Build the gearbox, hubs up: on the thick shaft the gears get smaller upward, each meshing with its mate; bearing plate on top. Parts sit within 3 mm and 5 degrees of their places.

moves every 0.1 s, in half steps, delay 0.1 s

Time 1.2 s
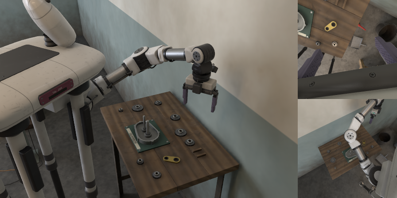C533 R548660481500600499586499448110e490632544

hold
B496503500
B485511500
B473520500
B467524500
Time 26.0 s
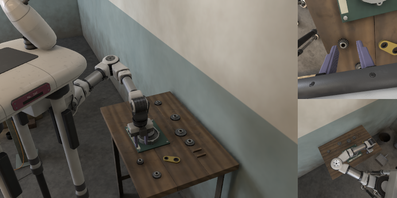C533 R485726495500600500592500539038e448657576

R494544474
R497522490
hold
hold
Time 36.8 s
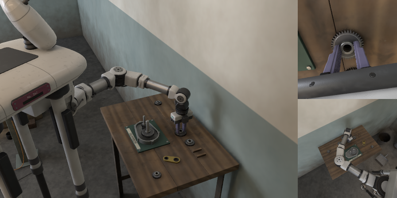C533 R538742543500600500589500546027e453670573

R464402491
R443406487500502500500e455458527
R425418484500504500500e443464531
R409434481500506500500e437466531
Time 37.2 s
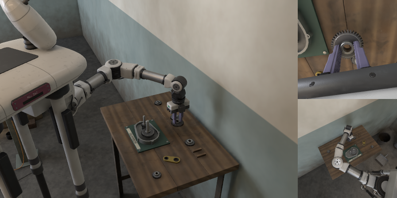C533 R531723542500600500589500546027e447660577

R401448478501506502500e433468529
R396460477500506503500e428474529
R390474477498506501500e424482527
R400492479498504501500e428490523
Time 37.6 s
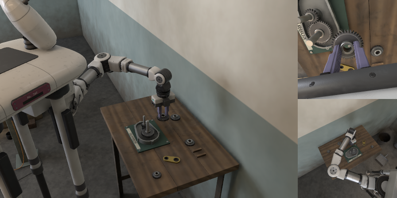C533 R511711537501600501591499542027e433654584

R421510482
R449516488
R478510495
hold
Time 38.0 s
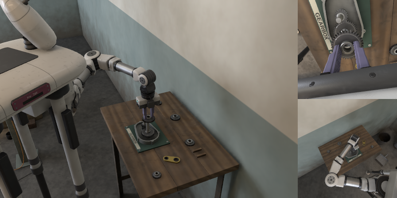C533 R494711534500600500592500540027e420653587

hold
R499504498500502500500
R499508498
R500510500
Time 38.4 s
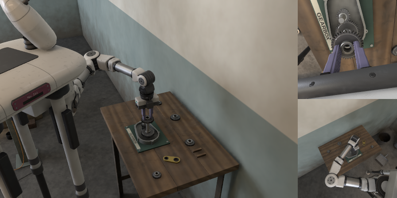C533 R493712534500600500592500540027e420653588

R502510499
R502506499
hold
hold
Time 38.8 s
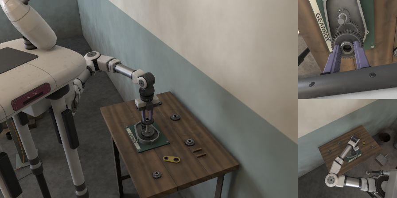C533 R493714534500600500592500539027e420654588

R500526500
R500552500
R502562499
R502554499
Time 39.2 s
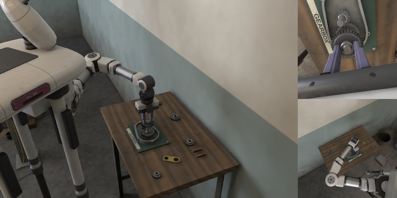C533 R493720534500600500592500539027e421657588

R500542500
R500528500
R500514500
hold
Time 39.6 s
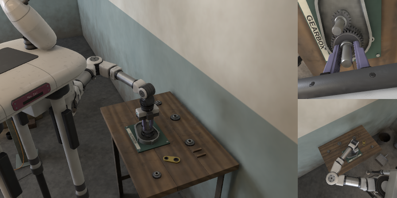C533 R493729533500600500592500539027e421661588

hold
R500498500
hold
hold
hold
R500500500500500500511
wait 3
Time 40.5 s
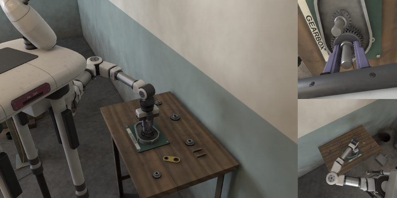C533 R493730533500600500592500539027e421661588

hold
hold
R500488500
R500462500
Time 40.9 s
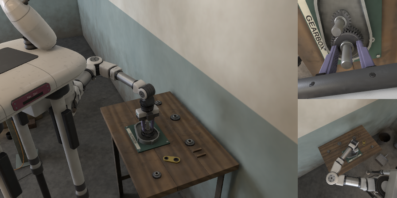C533 R493729533500600500592500539038e421661588

R502434499
R501414494
R503418479
R508448447500498500500
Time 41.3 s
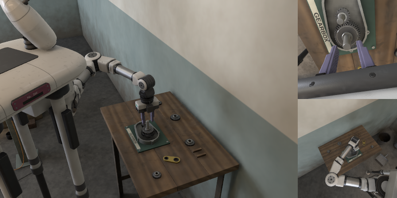C533 R493715533500600500592500540038e421655588

R514482416500496500500
R516508404500496500500
R515526399500494500500
R515536399500494500500
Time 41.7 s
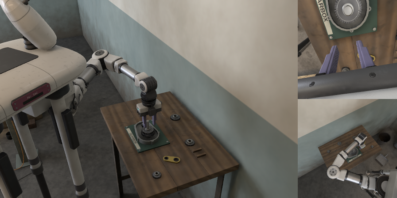C533 R496712515500600500591500542038e433650583

R517542401500494500500
R516546404500494500500
R515548405499494498500
R513550406499494498500
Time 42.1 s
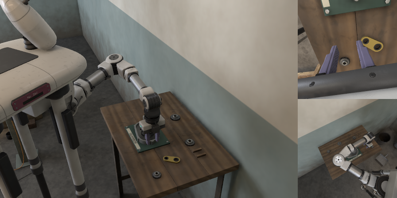C533 R499721494500600501589500546038e452652573

R515552408499494498500
R515554408500494500500e570536431
R512552417e560540435
R509546438499498498500e542534450
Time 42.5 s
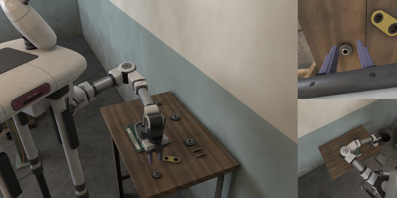C533 R502733474500600501587500550038e468658559

R508534462499498498500e524520467
R503516482
hold
hold
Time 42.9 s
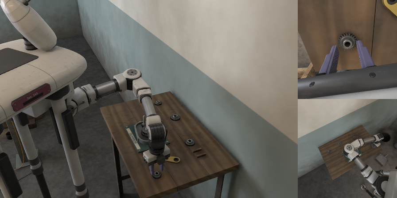C533 R503738467500600500586500551038e475663551

hold
hold
R501518502
R500532503500502500500
R498526501
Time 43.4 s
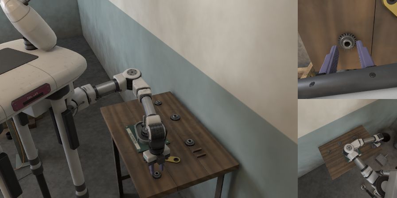C533 R504740467500600500586500551038e475664551

hold
R500500500
hold
R500500500500500500462
R500500500
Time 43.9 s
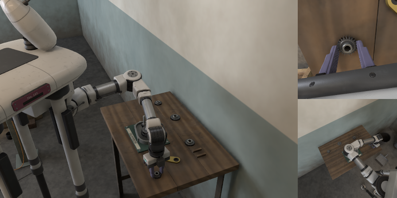C533 R503743467500600500587500550038e475665551

hold
hold
hold
hold
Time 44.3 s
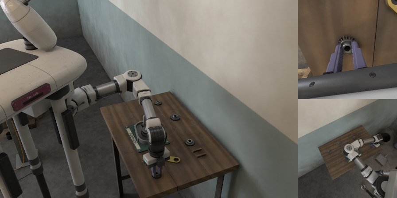C533 R503743467500600500587500550019e475665551

R501494502
R499470508
R495442519
R492426540
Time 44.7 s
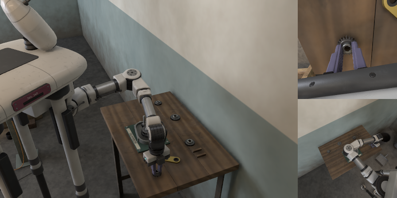C533 R503739468500600500586500550019e474664552

R488422561
R486428577
R483438586500502500500
R481448593501506502500
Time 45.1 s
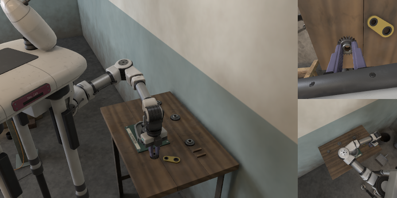C533 R501723482501600500587500550019e465655562

R481456596501506502500
R479462597500506503500
R481466599500506500500
R482470601500506500500
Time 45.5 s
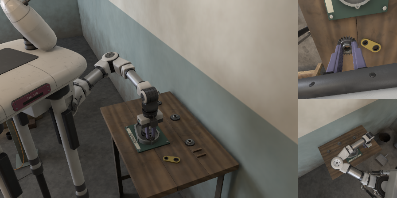C533 R496714503500600500589500546019e447650576

R479474603
R479480603501504502500e412512539
R480486605500506500500e416516530
R482496603500506500500
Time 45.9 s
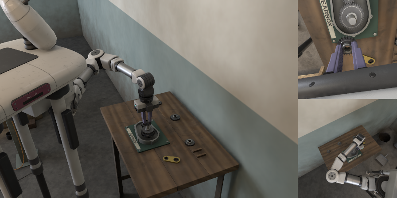C533 R492708525500600500591500542019e427651585

R481504599500504500500
R486516577
R491526549501502502500
R495520522
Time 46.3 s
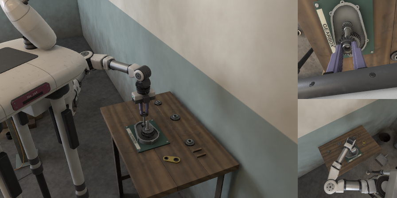C533 R488710544500600499592500540019e411654589

R499506506
hold
hold
R500502500
R500506500
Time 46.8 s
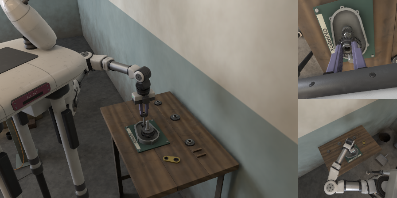C533 R488712545500600500592500540019e409655590

R500510500
R500512500
R500508500
hold
